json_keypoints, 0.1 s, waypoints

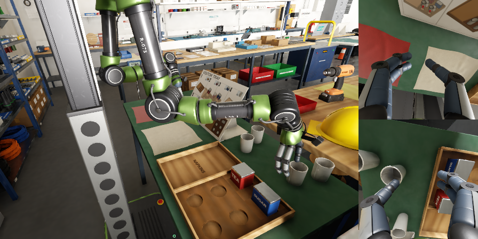R 476 -481 124, 3 -16 -99, -97 -25 1, 78, tips 0 -49 146, 12 47 146, -12 47 147. L 354 222 128, 0 0 -100, 18 -98 0, 27, tips 0 23 146, 12 -21 147, -12 -21 147. Base. Camera -44 -798 579, 33 82 -47, 92 -39 -4
{"right": {"points": [471.8, -461.1, 242.3, 523.5, -468.7, 123.7, 428.1, -493.0, 124.4], "thumb": [0.0, -48.6, 145.8], "index": [11.5, 46.9, 146.5], "middle": [-11.5, 47.0, 146.8]}, "left": {"points": [353.8, 221.8, 247.7, 358.4, 198.6, 127.7, 349.8, 245.2, 127.7], "thumb": [0.0, 23.1, 145.6], "index": [11.5, -21.4, 146.6], "middle": [-11.5, -21.4, 146.6]}, "base": [0.0, 0.0, 0.000]}

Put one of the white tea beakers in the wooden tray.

{"right": {"points": [539.6, -462.9, 245.1, 587.0, -450.1, 124.9, 494.8, -486.1, 125.5], "thumb": [0.0, -48.9, 145.7], "index": [11.5, 47.2, 146.4], "middle": [-11.5, 47.4, 146.8]}, "left": {"points": [353.4, 221.8, 247.7, 357.8, 198.7, 127.6, 349.8, 245.8, 127.8], "thumb": [0.0, 23.5, 146.1], "index": [11.5, -21.7, 146.7], "middle": [-11.5, -21.7, 146.7]}, "base": [-0.1, 0.0, 0.000]}
